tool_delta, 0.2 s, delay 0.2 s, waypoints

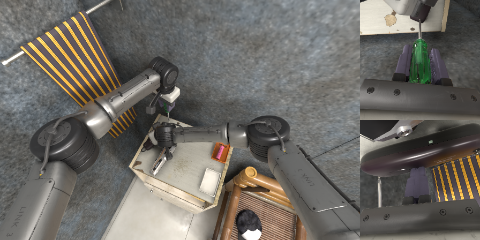R -104 715 349, -33 82 48, -83 0 -56, 0. L -51 569 401, 1 100 -1, -80 1 60, 28. Base. Head -10 60. Camera 768, 0 87 50, 100 0 0

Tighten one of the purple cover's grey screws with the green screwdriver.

R503500502500500500500 L502498505499500607472 B500500500
